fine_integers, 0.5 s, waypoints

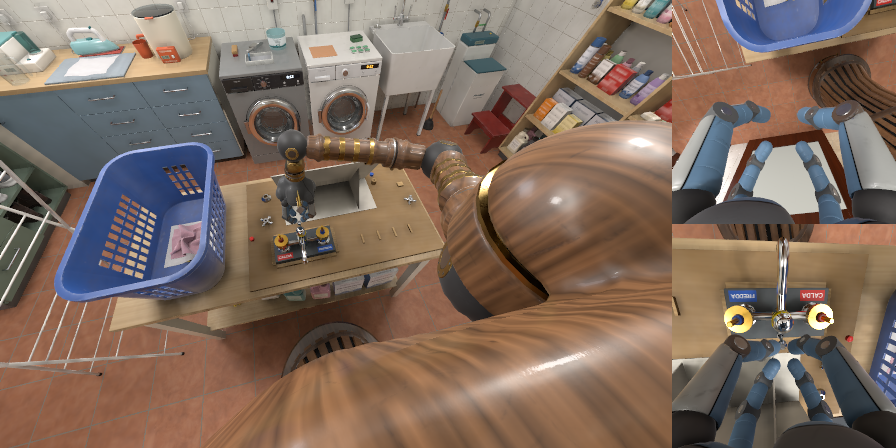R 564 -125 975, -8 13 -99, 87 50 -1, 23, tips 0 -21 178, 21 0 179, 0 21 178, -21 0 178. L 385 480 1306, 0 0 -100, 34 -94 0, 60, tips 0 40 178, 40 0 178, 0 -40 179, -40 0 178. Base. Head -28 58. Camera 96 -31 1658, 46 -25 -85, -47 -88 0
56414,-12490,97498,-15051,-25967,-1059,2260,0,-2118,17840,2127,-25,17888,9,2102,17825,-2121,3,17847,38539,47951,130628,30916,5393,-14,5987,0,3994,17847,3974,4,17839,-1,-3953,17856,-3973,4,17840,0,0,0,-4889,10164

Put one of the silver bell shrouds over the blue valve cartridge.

56425,-12483,99168,-15754,-27141,-17,2256,0,-2131,17841,2030,-26,17904,-7,2134,17827,-2167,3,17849,38556,47974,130618,30986,5261,-39,5999,0,4108,17927,3964,4,17925,-1,-4000,17934,-3962,4,17926,-12,-10,-1,-4884,10164
